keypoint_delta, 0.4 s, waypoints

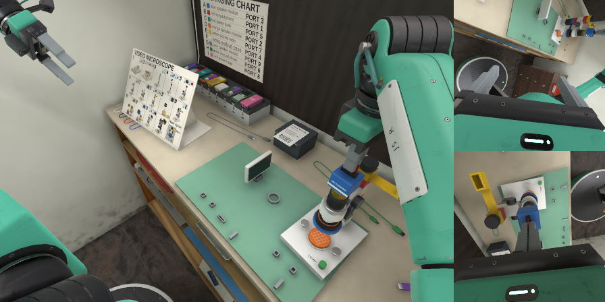R 221 327 312, 2 100 1, -80 3 -59, 1. L -385 245 552, 62 76 -22, 56 -62 -54, 110. Camera 651, -2 68 73, 100 3 0

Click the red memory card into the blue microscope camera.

R500496500496500497504500503 L500500500
